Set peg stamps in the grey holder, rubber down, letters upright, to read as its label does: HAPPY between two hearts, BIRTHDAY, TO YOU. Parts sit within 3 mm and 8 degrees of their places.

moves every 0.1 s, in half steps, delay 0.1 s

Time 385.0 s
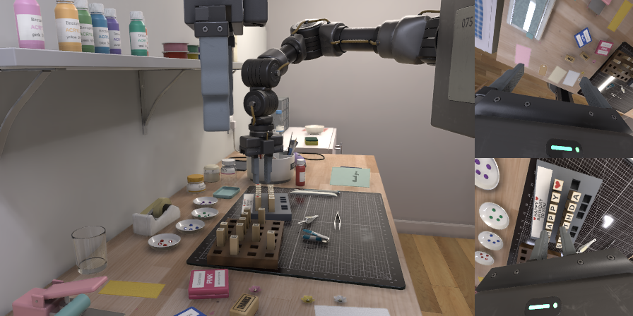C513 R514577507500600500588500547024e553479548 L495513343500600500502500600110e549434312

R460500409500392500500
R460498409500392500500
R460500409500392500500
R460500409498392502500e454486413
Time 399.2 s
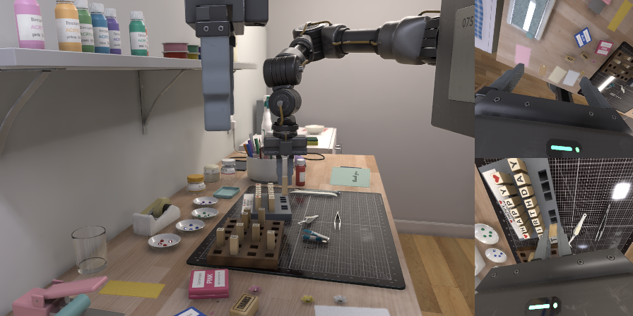C513 R530577501500600500600500493014e555481550 L495513343500600500502500600110e549434312

R502556500
R502546502
R500532500
R500520500
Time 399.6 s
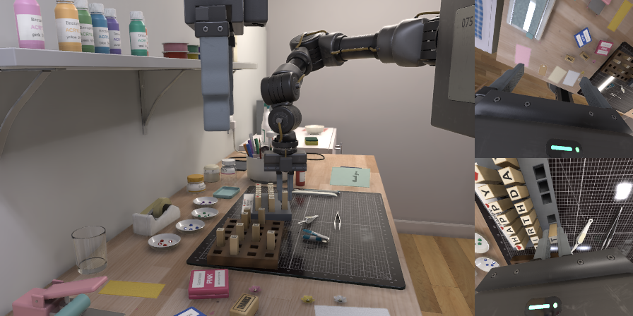C513 R530588501500600500600500493014e553488549 L495513343500600500502500600110e549434312

R500510498
hold
R500500500
hold
hold
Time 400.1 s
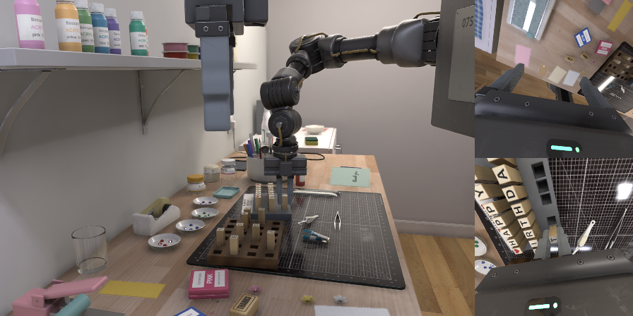C513 R530590501500600500600500493014e553490548 L495513343500600500502500600110e549434312

R500500500500500500510
hold
hold
hold
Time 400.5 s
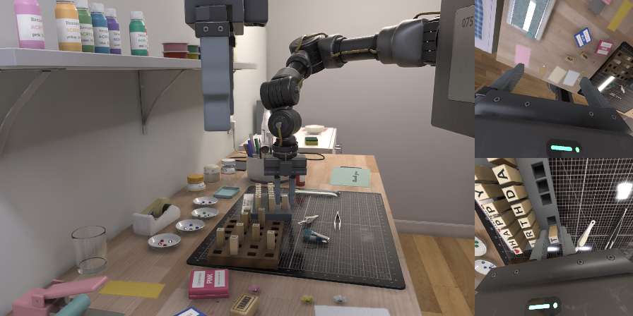C513 R530590501500600500600500493024e553490548 L495513343500600500502500600110e549434312

R500496500
R500492500
R500478500
R502458500
R496446490500490500500
